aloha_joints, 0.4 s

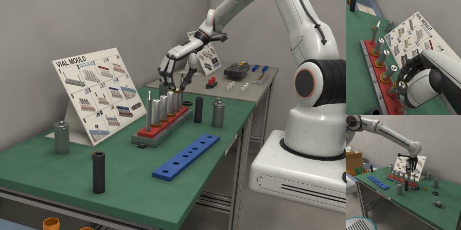R joints 45 37 80 20 82 -131, 592 -328 148, 4 4 -100, 72 69 5, 23, tips 24 52 172, 35 93 176, 7 100 176, -17 111 173, -39 114 155. Torso joints 507. Base. Camera 31 1015 480, 38 -88 -30, -91 -41 5
[0.790, 0.648, 1.402, 0.352, 1.430, -2.292, 0.17, 0.024, 0.052, 0.172, 0.035, 0.093, 0.176, 0.007, 0.100, 0.176, -0.017, 0.111, 0.173, -0.039, 0.114, 0.155, 0.507, 0.000, 0.000, 0.000]

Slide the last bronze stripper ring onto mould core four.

[0.790, 0.705, 1.430, 0.405, 1.351, -2.329, 0.06, 0.026, 0.069, 0.165, 0.034, 0.085, 0.174, 0.007, 0.089, 0.173, -0.017, 0.111, 0.173, -0.039, 0.114, 0.155, 0.507, 0.000, 0.000, 0.000]
